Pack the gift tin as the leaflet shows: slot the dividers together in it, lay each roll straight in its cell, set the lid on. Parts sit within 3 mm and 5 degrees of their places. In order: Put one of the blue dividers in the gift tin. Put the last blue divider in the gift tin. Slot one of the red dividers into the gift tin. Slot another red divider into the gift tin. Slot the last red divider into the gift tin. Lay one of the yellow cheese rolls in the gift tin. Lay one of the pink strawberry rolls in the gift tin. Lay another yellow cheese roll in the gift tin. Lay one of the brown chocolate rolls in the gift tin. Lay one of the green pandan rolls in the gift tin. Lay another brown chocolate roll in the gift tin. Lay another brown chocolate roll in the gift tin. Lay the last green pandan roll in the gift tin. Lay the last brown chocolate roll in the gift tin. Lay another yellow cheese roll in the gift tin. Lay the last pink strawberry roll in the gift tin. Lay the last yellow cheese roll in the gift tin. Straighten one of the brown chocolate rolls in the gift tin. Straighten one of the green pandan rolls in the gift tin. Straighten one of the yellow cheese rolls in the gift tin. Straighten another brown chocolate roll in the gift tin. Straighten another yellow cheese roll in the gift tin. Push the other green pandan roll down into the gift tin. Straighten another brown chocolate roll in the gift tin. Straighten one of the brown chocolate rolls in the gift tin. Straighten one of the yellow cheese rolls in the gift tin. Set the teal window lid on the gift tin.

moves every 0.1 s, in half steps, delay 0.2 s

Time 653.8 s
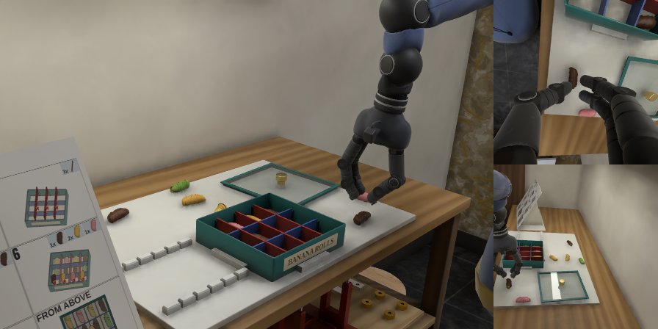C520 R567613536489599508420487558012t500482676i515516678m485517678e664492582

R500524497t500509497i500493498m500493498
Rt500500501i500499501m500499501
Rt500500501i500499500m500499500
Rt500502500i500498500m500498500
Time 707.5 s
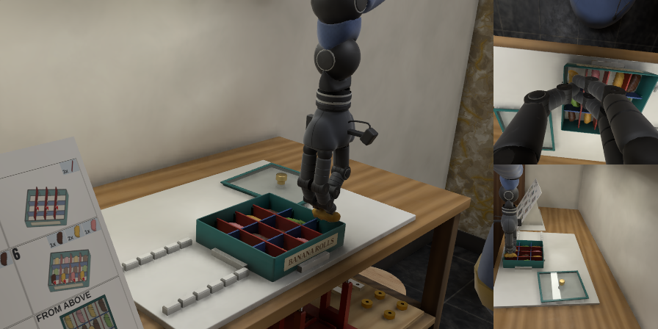C520 R543606508502600503433504426000t500496675i515503677m485503678e610479577

R500524497
R500548497
R500558497
R498548499
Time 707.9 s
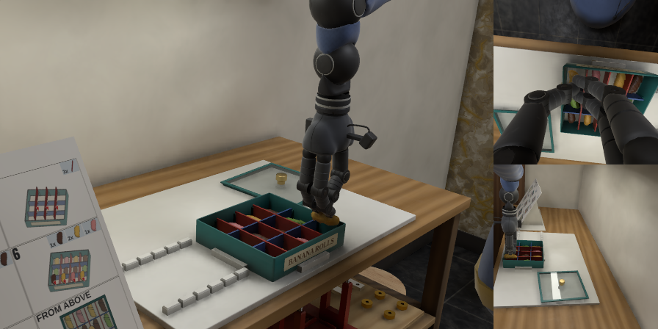C520 R543610508503600503433504426000t500496675i515503677m485503678e610481577

R501528498
R503508497
hold
hold
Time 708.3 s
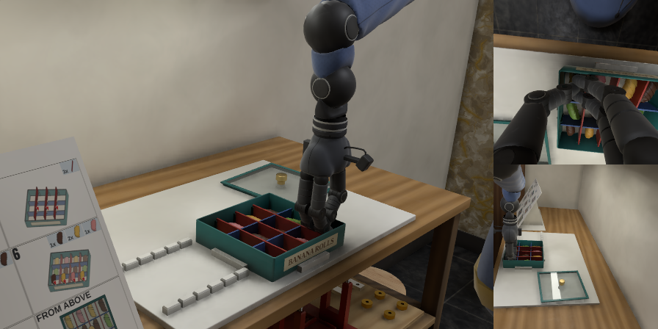C520 R543618508503600503433504426000t500496675i515503677m485502677e608489577

R500500497500500500500
Rt500510495i500492496m500493496
Rt500503497i500498498m500499498
Rt500494500i500506500m500507500
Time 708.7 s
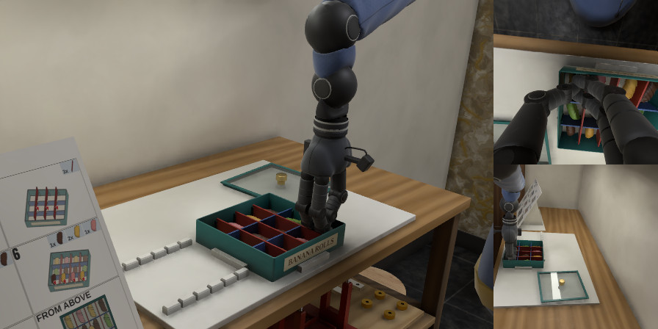C520 R543618508502600503433503426000t500496675i515503677m485502677e608489578

Rt500490501i500510501m500511501
Rt500489502i500512501m500512502
Rt500488503i500513502m500514503
Rt500488504i500513503m500514504
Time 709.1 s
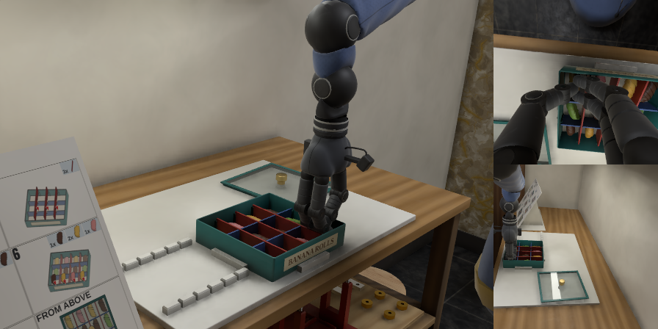C520 R543618508502600503433503426000t500493674i515505676m485504675e608489577

Rt500487504i500514504m500515504
Rt500486505i500514505m500516505
Rt500485504i500515505m500517505
Rt500485505m500517506
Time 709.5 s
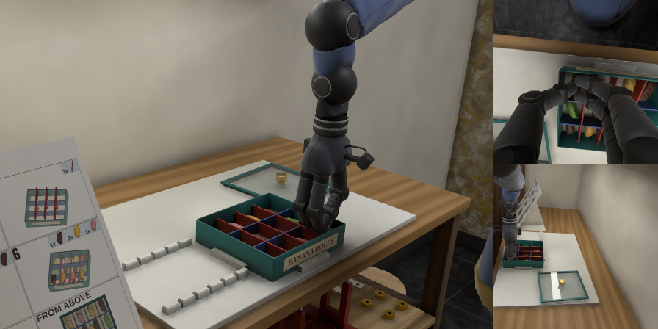C520 R542617508502600503433503426000t500491674i515508675m485507675e608488577

Rt500484505i500516506m500518506
R503508497t500483505i500516506m500518506
Rt500483505i500517506m500519506
R503506497t500482506i500517506m500520507
